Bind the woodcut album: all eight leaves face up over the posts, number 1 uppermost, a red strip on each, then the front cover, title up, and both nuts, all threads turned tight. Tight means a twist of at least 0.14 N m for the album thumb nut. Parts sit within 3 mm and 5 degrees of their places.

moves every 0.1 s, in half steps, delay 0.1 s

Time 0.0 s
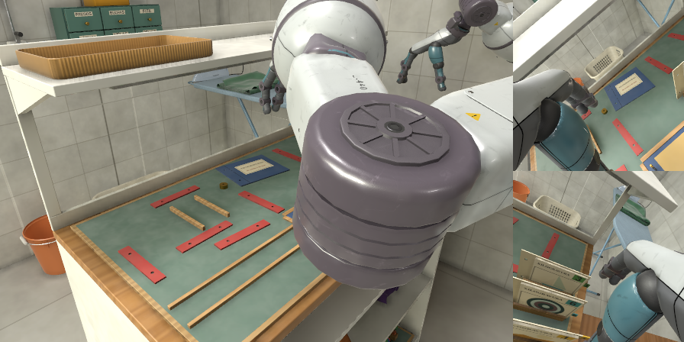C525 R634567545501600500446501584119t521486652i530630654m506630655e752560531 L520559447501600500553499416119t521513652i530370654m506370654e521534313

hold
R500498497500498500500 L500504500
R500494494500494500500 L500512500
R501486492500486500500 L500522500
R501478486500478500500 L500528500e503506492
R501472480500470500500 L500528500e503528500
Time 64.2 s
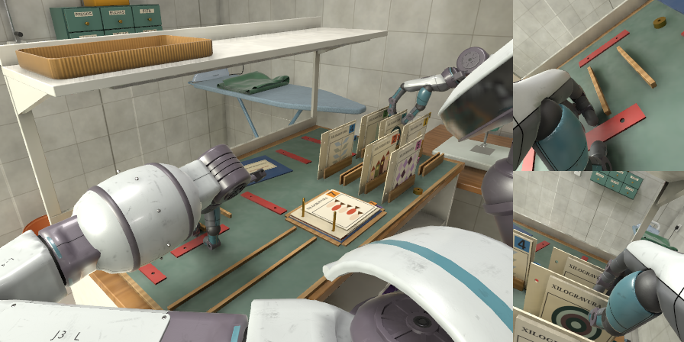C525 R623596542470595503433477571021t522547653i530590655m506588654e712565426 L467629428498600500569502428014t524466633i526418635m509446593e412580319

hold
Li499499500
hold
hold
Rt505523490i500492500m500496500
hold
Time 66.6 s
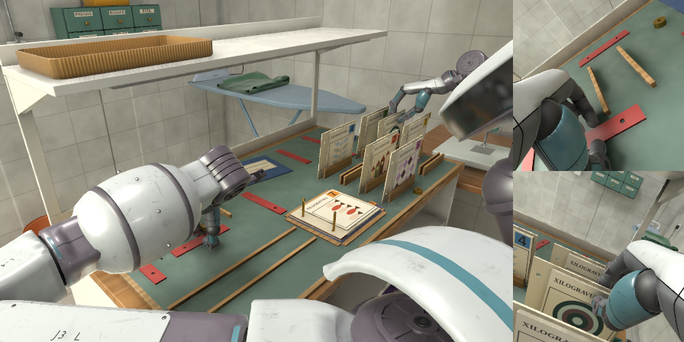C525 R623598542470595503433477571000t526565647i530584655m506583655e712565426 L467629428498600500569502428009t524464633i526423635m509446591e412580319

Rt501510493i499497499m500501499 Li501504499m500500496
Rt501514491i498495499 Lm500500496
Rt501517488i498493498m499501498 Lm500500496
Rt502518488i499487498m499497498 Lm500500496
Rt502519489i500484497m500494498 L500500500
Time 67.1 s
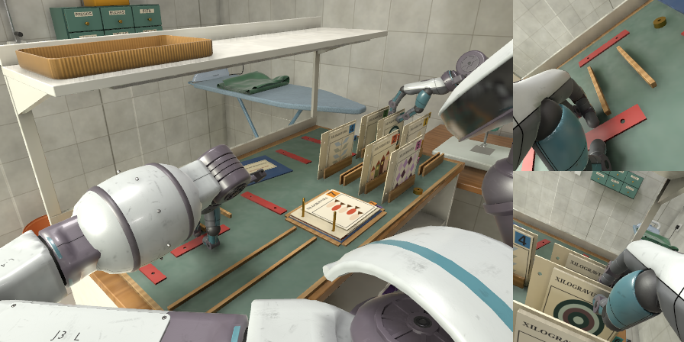C525 R623598542470595503433477571000t525568644i529587655m505587654e712565426 L467629428498600500569502428009t524464633i527423635m509446584e412580319

Rt503519489i501484496m501491498 L500492500m500499497
L500482500
Rt502502499i501493499m501496501 L506472500500504500500
Ri501489498m501493500 L515466502500508500500
Ri501484496m501490499 L527464503500516500500
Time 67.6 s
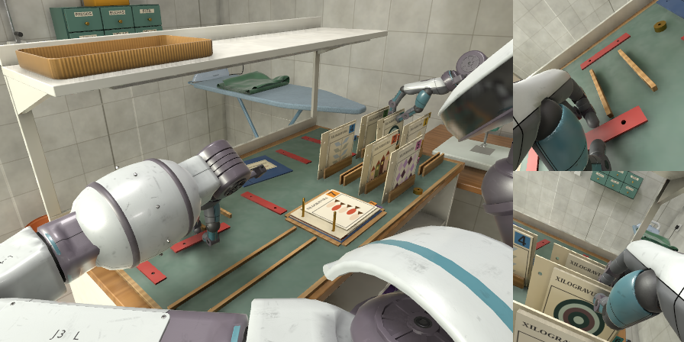C525 R623598542470595503433477571000t526568645i530587656m506587655e712565426 L468625428498600500567502426009t524464633i527423635m509445581e412579320

Rt501506497i500482495m500489497 L538468507499526498500e498484504
Rt501510495i499482495m500489496 L548476506500532497500e500486503
Rt500515493m499490495 L553480506500536497500e502490509
L556482507500536497500e502496511
L558482508500538497500e502496511
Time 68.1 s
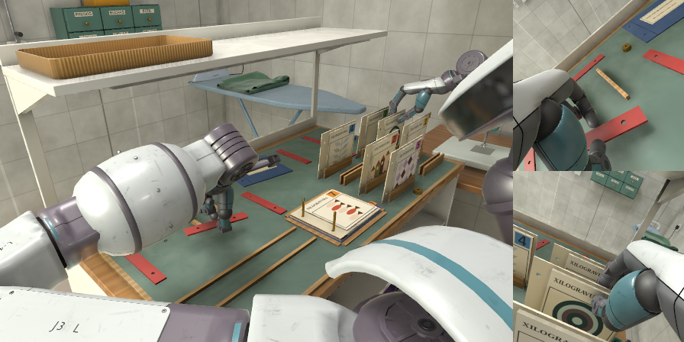C525 R623598542470595503433477571000t526565646i530584655m505583655e712566426 L479618429499600500546501411009t524464633i527423635m509445581e412576322

L556480509500538497500e502492511
L555480508500538497500
L558480508500536497500
L558482508500536497500
L556482509500538497500
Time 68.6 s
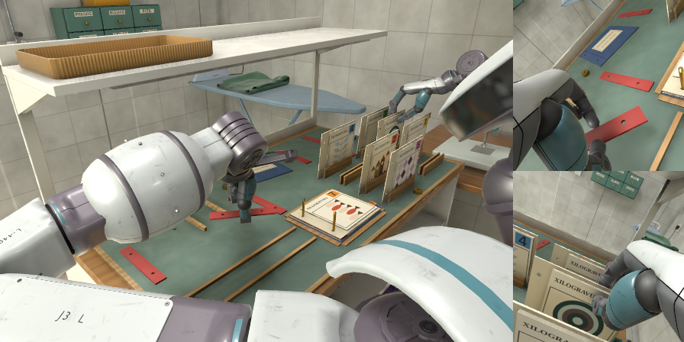C525 R623598542470595503433477571000t526565646i530584655m505583655e712565426 L495612431500600500513500401009t524464633i527423635m509445581e413574327

L556482509500538497500
L558482508500536497500e508496530
L558484508500536497500e508494530
L557486511500538497500e511494533
L557486511500538497500
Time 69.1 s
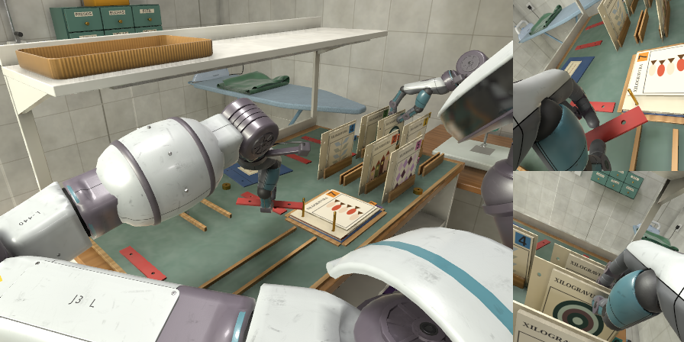C525 R623598542470595503433477571000t526566646i530584655m505584655e712566426 L510608434502600500479500402009t524464633i527423635m509445581e416573336

L557486511500536497500
L559490512499536496500
L562492513500538497500
L562494513500538497500
L557498511499534498500
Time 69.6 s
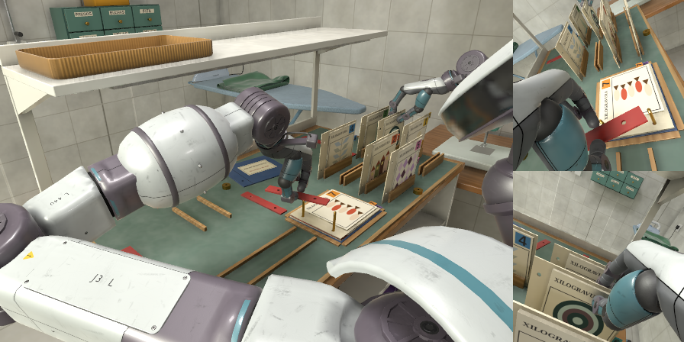C525 R623598542470595503433477571000t526566646i530584655m505584655e712565426 L526605437503600499447501415009t524464633i527423635m509445581e421575349

L555502511499532498500t501496499i500503499e524502548
L545510509500526497500
L531516508500518497500
L517520504499510498500
L507516502
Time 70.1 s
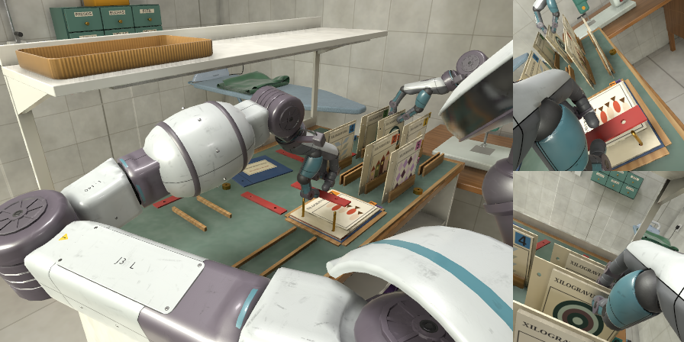C525 R623598542470595503433477571000t526566646i530584655m505584655e712565426 L538607439504600497428501430009t524463633i526423635m509445581e425577358

L500512500502502499500
hold
hold
hold
hold
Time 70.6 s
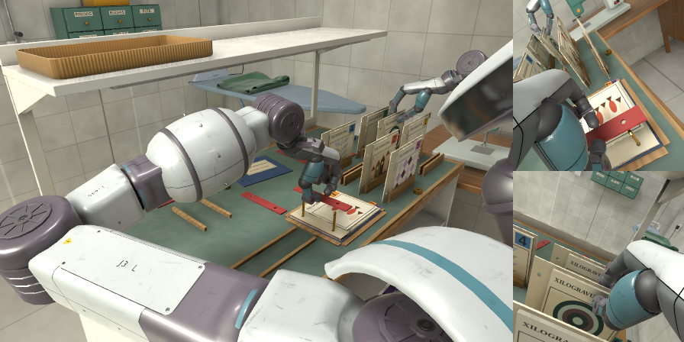C525 R623598542470595503433477571000t526566646i530584655m505584655e712566426 L538609439505600498427502431009t524463633i526423635m509445581e425578357

L499502498
L497504497
L496508495500500503500
L495510494
L496512495
L497514497
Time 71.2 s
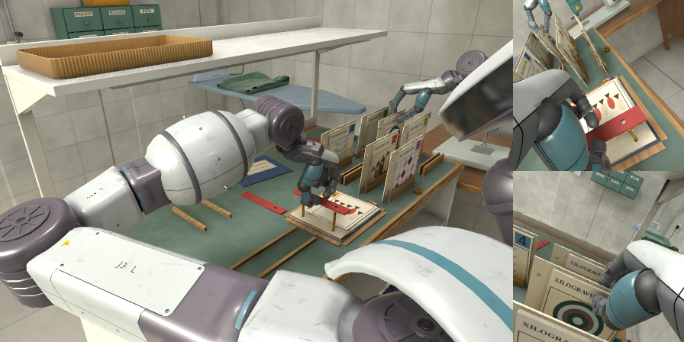C525 R623598542470595503433477571000t526566646i530584655m505584655e712565426 L537611438503600498427501431009t524463633i526423635m509445581e425579356

L499514498
L499510498
L500506500
L500504500
hold
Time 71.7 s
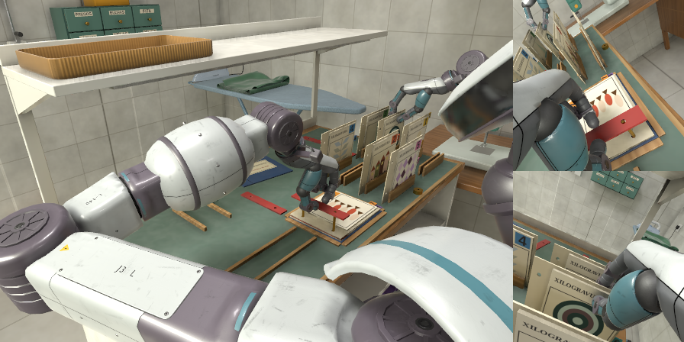C525 R623598542470595503433477571000t526566646i530584655m505584655e712566426 L537614438503600498427501431009t524463633i526423635m509445581e424581355

hold
hold
L500504500
L500508500
L500516500
L500524500500498500500
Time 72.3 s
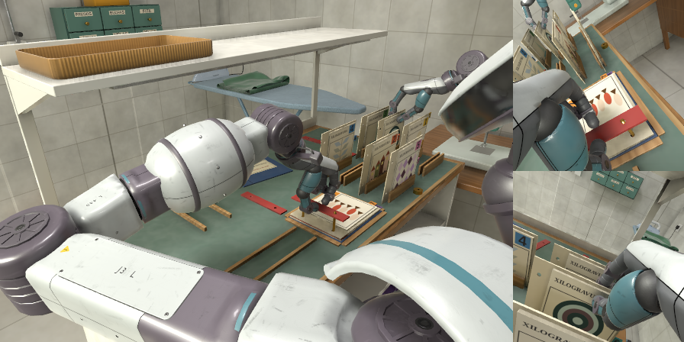C525 R623598542470595503433477571000t526566646i530584655m505584655e712565426 L537615438503600498427501431009t524463633i526423635m509445581e424582355

L500530500
L498532501e498510494
L498530501
L498526501
L500520500502500499500
